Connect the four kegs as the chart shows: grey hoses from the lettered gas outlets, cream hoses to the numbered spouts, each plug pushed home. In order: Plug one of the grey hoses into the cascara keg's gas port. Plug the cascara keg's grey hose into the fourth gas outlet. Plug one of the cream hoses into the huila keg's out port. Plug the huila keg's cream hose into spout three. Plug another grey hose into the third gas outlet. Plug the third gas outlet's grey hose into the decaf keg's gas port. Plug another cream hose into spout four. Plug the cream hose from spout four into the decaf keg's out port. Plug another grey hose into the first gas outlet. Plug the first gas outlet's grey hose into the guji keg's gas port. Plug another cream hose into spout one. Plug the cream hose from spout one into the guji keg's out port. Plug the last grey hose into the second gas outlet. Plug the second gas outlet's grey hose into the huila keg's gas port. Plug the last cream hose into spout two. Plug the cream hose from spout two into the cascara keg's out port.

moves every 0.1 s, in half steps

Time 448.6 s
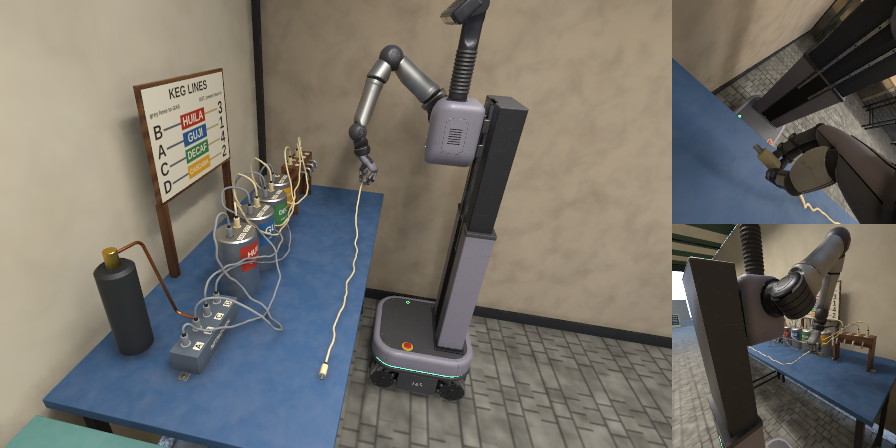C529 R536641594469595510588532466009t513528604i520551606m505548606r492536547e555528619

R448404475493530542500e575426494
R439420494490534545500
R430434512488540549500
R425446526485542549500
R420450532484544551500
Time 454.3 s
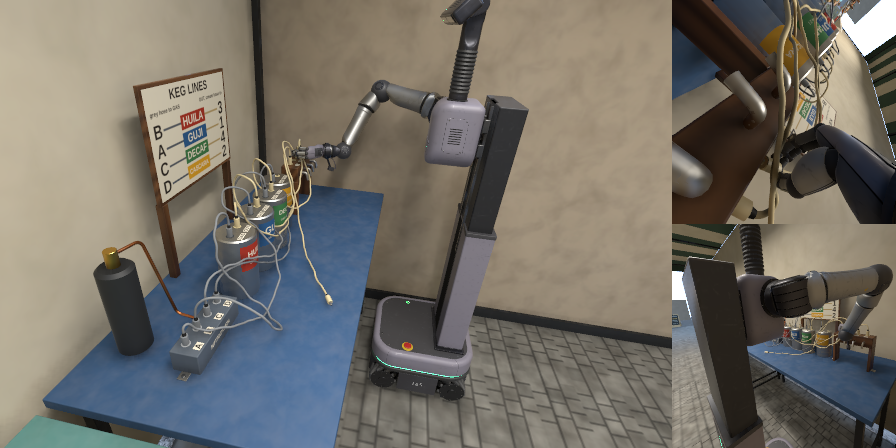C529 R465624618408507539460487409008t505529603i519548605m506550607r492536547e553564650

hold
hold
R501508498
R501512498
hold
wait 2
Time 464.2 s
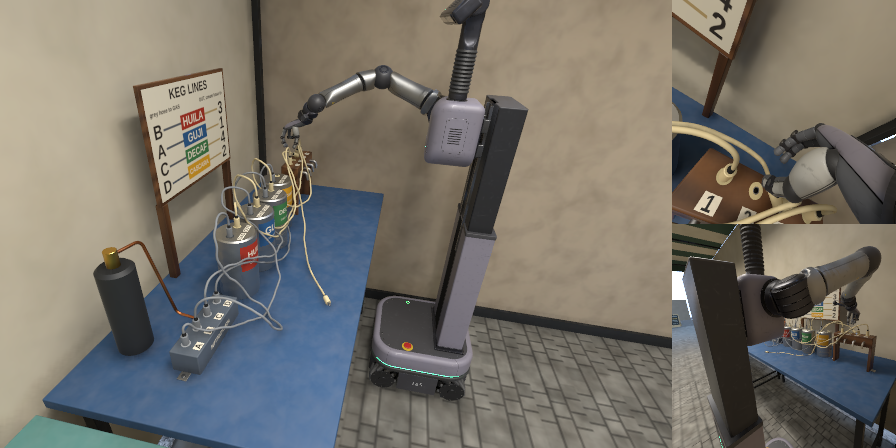C529 R459618618493598484410500543026t513520604i520558605m506558605r492534556e551549641

R497566488
R499552489
R500532493
hold
hold
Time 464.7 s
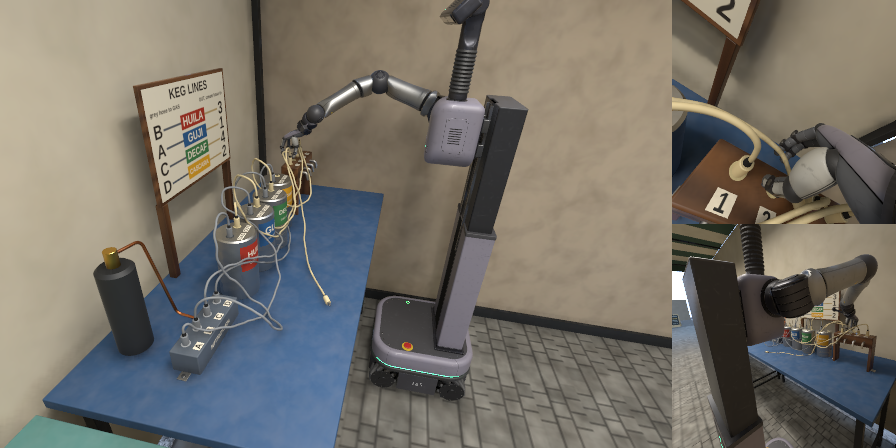C529 R459626617493598484410500543026t513520604i520558605m506558605r492534556e548554639

Rt500504500i500496500m500496500
Ri500495500m500495500
Rt500504500i500495500m500495500
Rt500504500i500495500m500495500
Ri500495500m500495500
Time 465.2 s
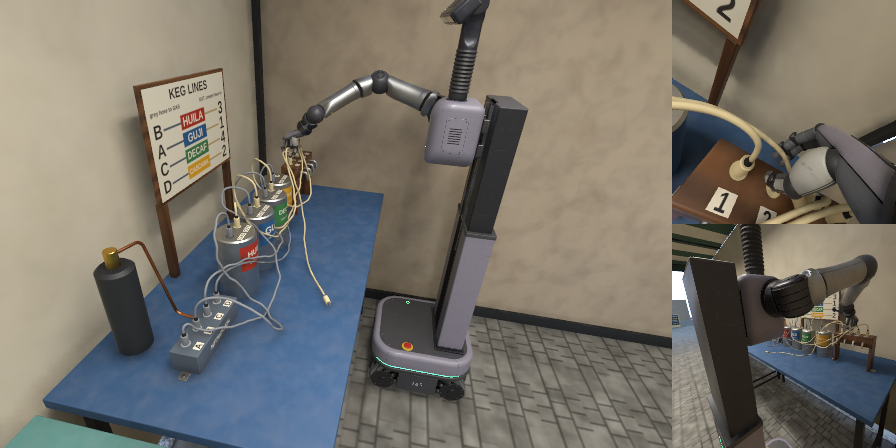C529 R459627617493598484410500543015t513525604i520552605m506552605r492534556e548554639

Rt500503500i500495500m500495500
Rt500504500i500495500m500495500
Rt500504500i500495500m500495500
Rt500504500i500495500m500495500
Rt500504500i500495500m500496500
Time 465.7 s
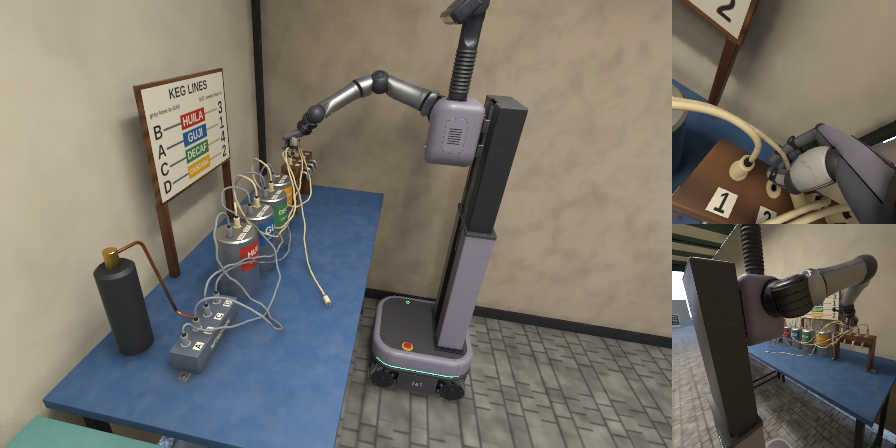C529 R459626617493598484410500543002t513530604i520545606m506544606r492534556e548554639

Rt500504500
Rt500504500i500494498m500494500
Rt500504500
Rt499505500
Rt500506500m499498499
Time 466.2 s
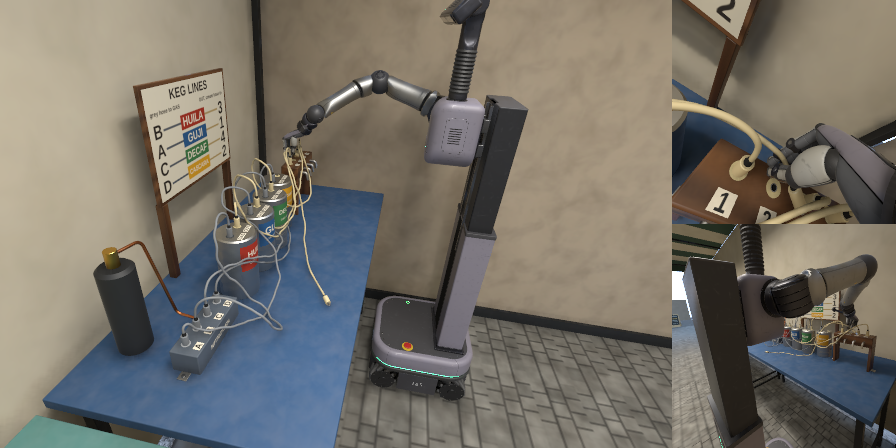C529 R459626617493598484410500543000t513533605i521540605m506540607r492534556e548554639

Rt500507500
Rt500507498i499501500m499497498
Rt501513495i498497499m499493496r500500499
Rt501521492i496492497m498490494r500500497
Rt502524490i496489496m498488493
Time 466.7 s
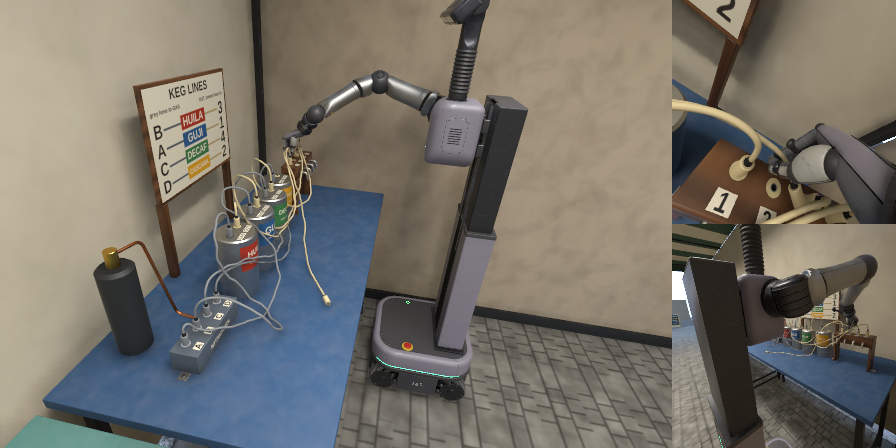C529 R459626617493598484410500543000t514537605i520542605m507539606r492534554e548554639

hold
Ri497488495r500500498
Rr500500498
Rr500500498
Ri495491496r500500498
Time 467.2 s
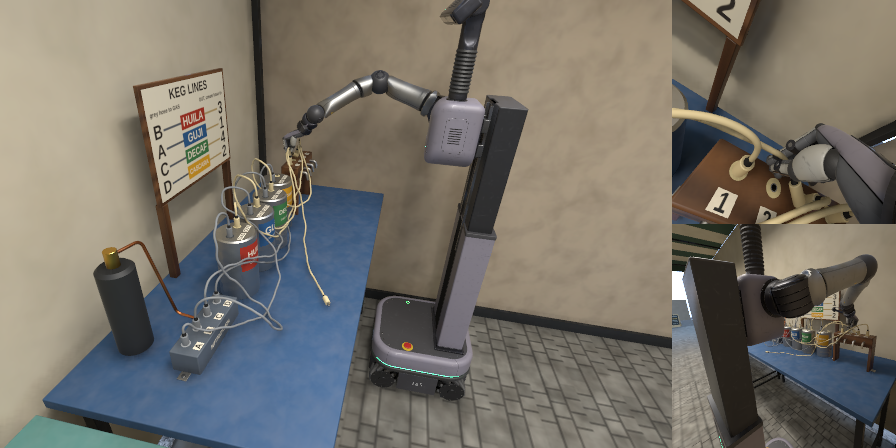C529 R459626617493598484410500543000t513538605i522540605m505536605r492534551e548554639

Rr500500498
Rr500500498
Rr500501498
hold
R500498497
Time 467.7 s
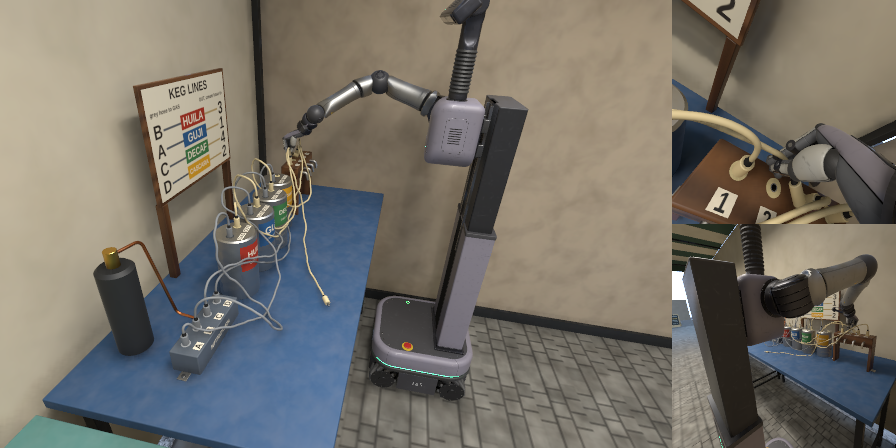C529 R459626617493598484410500543000t513538605i522540605m505536605r492535548e548554639

R498494496r500501499
R494488495
R486478492
R482468491
R479456489
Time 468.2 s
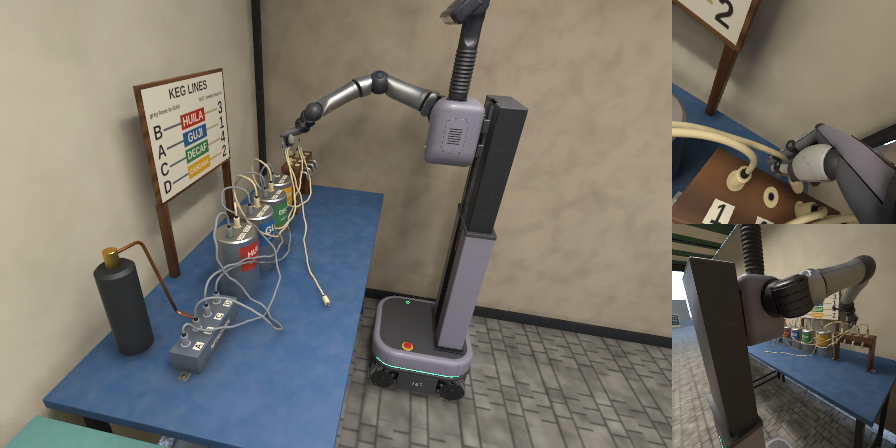C529 R457623616493598484410500543000t513539605i522540605m505536605r492536547e548554638

R479446491
R485432493
R493422500
R500412503
R507406508
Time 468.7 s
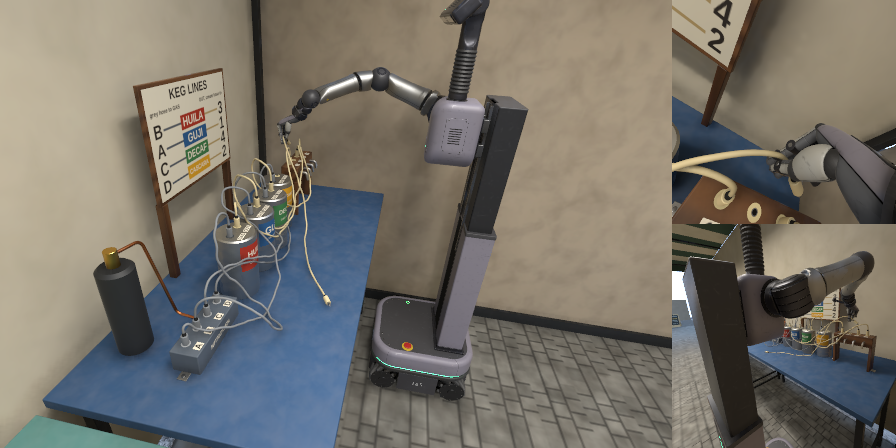C529 R454610616493598484410500543000t513539605i522540605m505536605r492536547e548551637

R508406509
R507414508
R506432505
R506450502
R504470501
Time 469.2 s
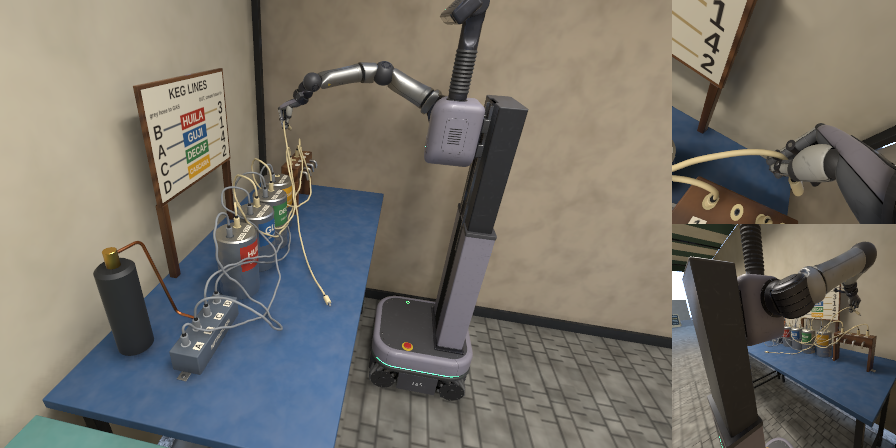C529 R455596617493598484410500543000t513539605i522540605m505536605r492536547e551545638

hold
hold
hold
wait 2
R515500497501500496500
R531502499504500488500
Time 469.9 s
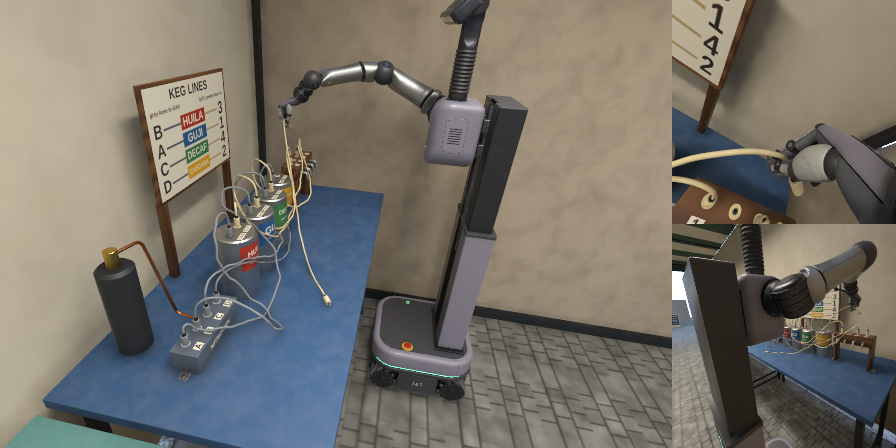C529 R455595617493599484410501543000t513539605i522540605m505536605r492536547e552545638

R560508501507498475500
R587512501509498462500
R610516501512496451500
R623518501513496447500
R627524502514496445500
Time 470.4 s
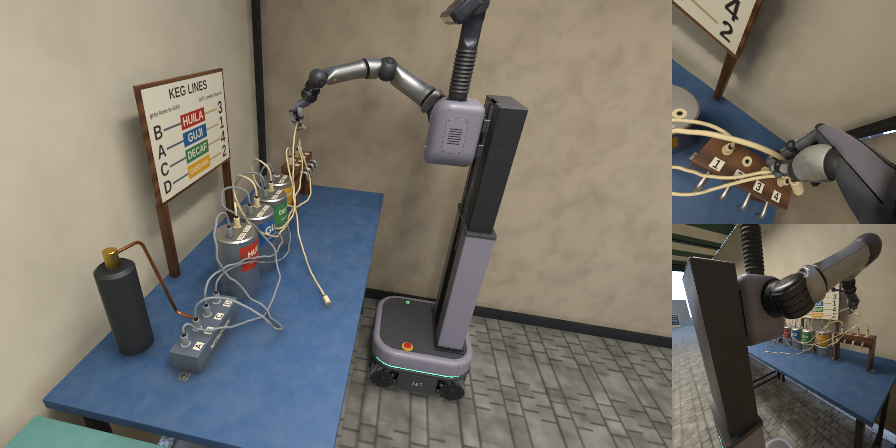C529 R472598618516598490412519543000t513539605i522540605m505536605r492536547e555541641

R627530499515498448500
R619546496513502457500
R610564488512504471500
R599584483511508486500
R591598479511510496500
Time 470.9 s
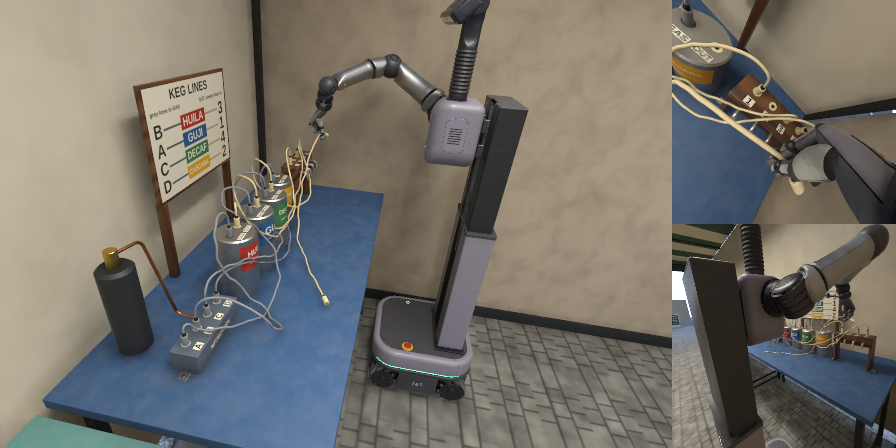C529 R494608617540591497419537546000t513539605i522540605m505536605r492536547e559539645

R587606476512512501500
R585610475509512505500
R584610473511512506500
R584610473510512507500
R584610473510512507500
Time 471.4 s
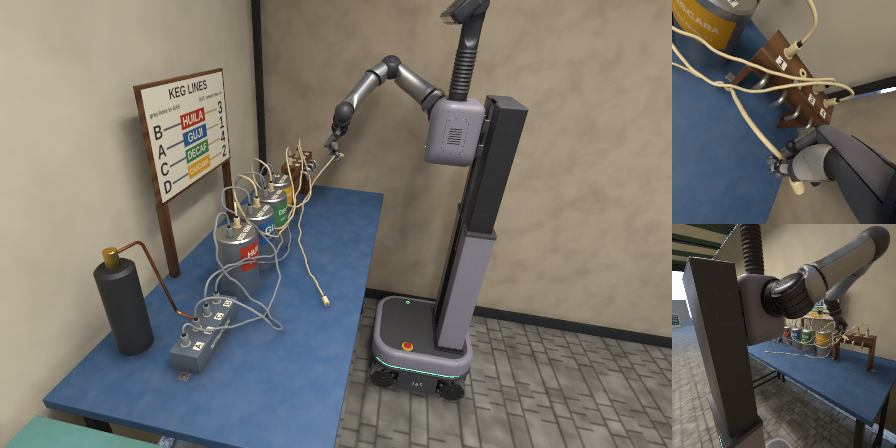C529 R510629612538593500422532555000t513539605i522540605m505536605r492536547e558540645

R582610475510512507500
R577610481507508513500
R573610490507506520500
R566610503503500532500
R559610512498496542500
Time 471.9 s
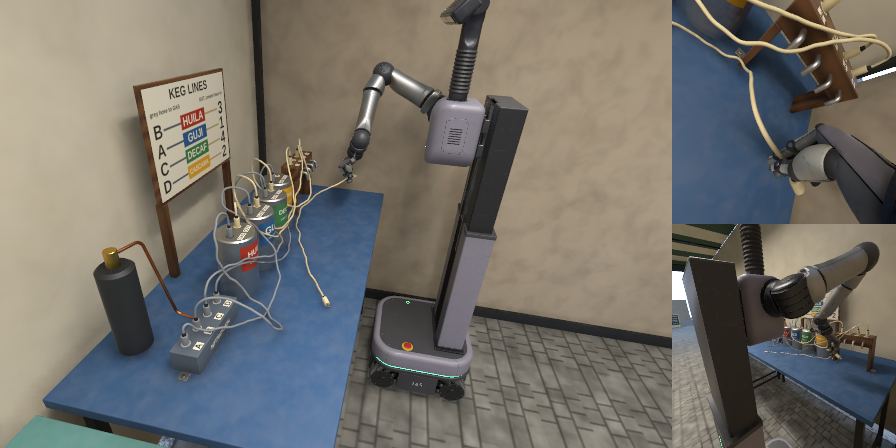C529 R524650609528596504423520560000t513539605i522540605m505536605r492536547e551547639

R549608518493492548500e474590508
R543602516493490548500e477606513
R531590506492492540500
R522576494494494528500
R509564485497496518500
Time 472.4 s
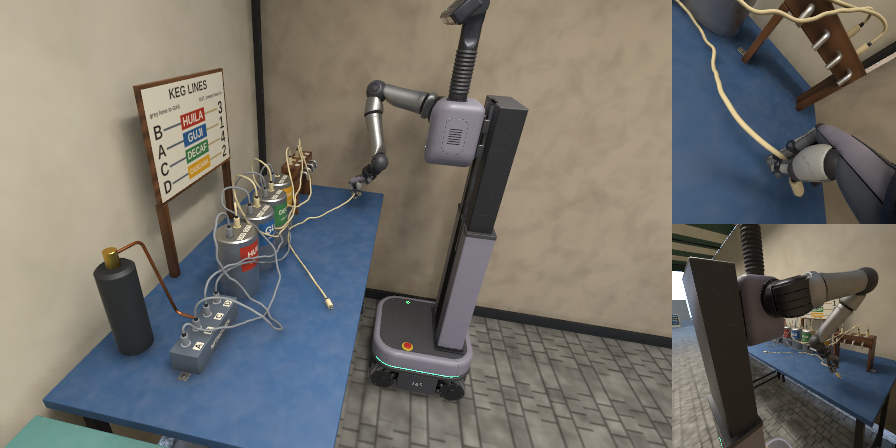C529 R531670612501600502417500556000t513539605i522540605m505536605r492536547e547565640

R503556480
R498550476
R497544475
R496534479
R498524483
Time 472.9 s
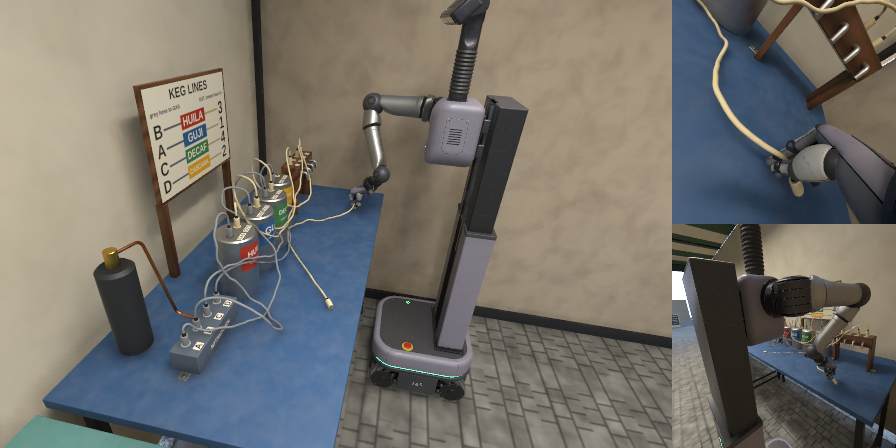C529 R531680608497600502417497555000t513539605i522540605m505536605r492536547e544576636

R500514490
hold
hold
hold
hold
